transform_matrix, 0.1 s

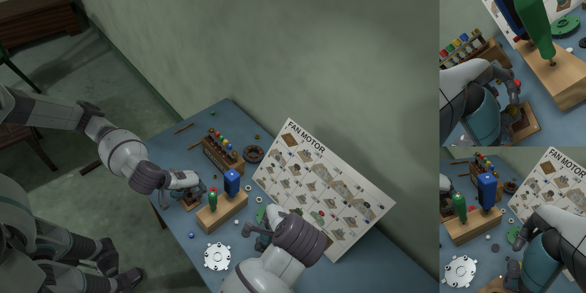R 534 -360 201, -30 7 -95, 77 61 -20, 8, tips 24 38 133, 26 78 136, 9 54 92. L 455 -56 50, 1 0 -100, -100 -6 -1, 0, tips 12 -43 133, 38 -70 135, 9 -56 87. Base. Camera 287 -554 999, 32 53 -79, 84 -55 -2
right matrix: -0.565 0.768 -0.302 0.534 0.790 0.609 0.072 -0.360 0.239 -0.197 -0.951 0.201; gripper: 0.008; thumb: 0.024 0.038 0.133; index: 0.026 0.078 0.136; middle: 0.009 0.054 0.092
left matrix: 0.065 -0.998 0.006 0.455 -0.998 -0.065 0.005 -0.056 -0.004 -0.007 -1.000 0.050; gripper: 0.000; thumb: 0.012 -0.043 0.133; index: 0.038 -0.070 0.135; middle: 0.009 -0.056 0.087
base: 0.000 0.000 0.000

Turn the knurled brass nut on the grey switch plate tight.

right matrix: -0.565 0.768 -0.302 0.534 0.790 0.609 0.072 -0.360 0.239 -0.198 -0.951 0.201; index: 0.027 0.078 0.136
left matrix: 0.065 -0.998 0.006 0.456 -0.998 -0.065 0.004 -0.056 -0.004 -0.006 -1.000 0.050; gripper: 0.004; thumb: 0.010 -0.039 0.133; index: 0.040 -0.073 0.135; middle: 0.009 -0.056 0.086
